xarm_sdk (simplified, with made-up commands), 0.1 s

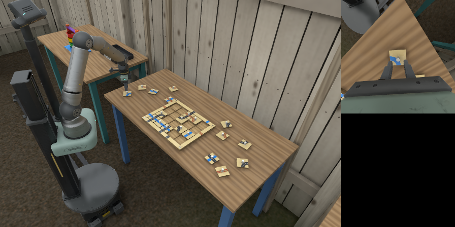R 386 312 842, 0 1 -100, 18 98 1, 30. Base. Camera 285 -1169 1809, 22 74 -64, 96 -28 0
arm.set_servo_cartesian([386.1, 312.4, 842.4, 179.7, -0.3, 169.5])
arm.set_gripper_position(235)
base.move(0.0, 0.0, 0.0)

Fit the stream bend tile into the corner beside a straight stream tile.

arm.set_servo_cartesian([386.1, 312.4, 836.3, 179.7, -0.3, 169.5])
